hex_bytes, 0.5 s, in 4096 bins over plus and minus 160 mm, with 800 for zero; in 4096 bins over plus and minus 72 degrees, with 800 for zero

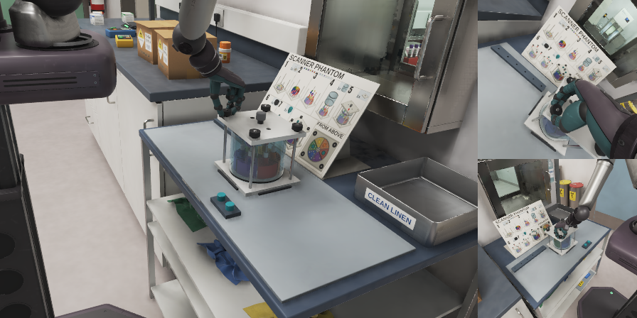R -14 360 1017, 4 100 4, 79 -5 60, 18, tips 10 30 123, 24 60 124, 6 64 125, -10 43 56, -22 42 51. Base. Camera 1317, 3 44 90, 100 -6 0

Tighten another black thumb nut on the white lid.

80A7F78007FF7F0960F928197F98018017F37F68027EA7F3800800800800800800800800800
